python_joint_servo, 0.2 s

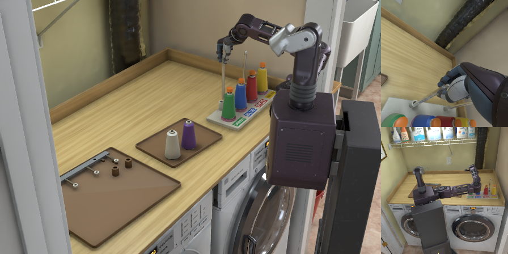R joints 85 108 -71 96 70 -69 35, 329 -616 236, 5 -5 -100, 70 -71 7, 5, tips 12 29 104, 20 46 105, 5 46 106, -8 35 50, -18 34 45. Torso joints 825. Base. Camera 107 1213 1054, 16 -84 -52, -98 -19 0
arm.servo_j([1.475, 1.885, -1.245, 1.668, 1.227, -1.202, 0.613])
arm.gripper.move(0.005)
arm.move_thumb(0.012, 0.029, 0.104)
arm.move_index(0.020, 0.046, 0.105)
arm.move_middle(0.005, 0.046, 0.106)
arm.move_ring(-0.008, 0.035, 0.050)
arm.move_little(-0.018, 0.034, 0.045)
torso.move(0.825)
base.move(0.000, 0.000, 0.000)

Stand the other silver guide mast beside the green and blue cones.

arm.servo_j([1.472, 1.887, -1.249, 1.662, 1.224, -1.200, 0.620])
arm.gripper.move(0.000)
arm.move_thumb(0.011, 0.036, 0.103)
arm.move_index(0.019, 0.043, 0.105)
arm.move_middle(0.005, 0.043, 0.104)
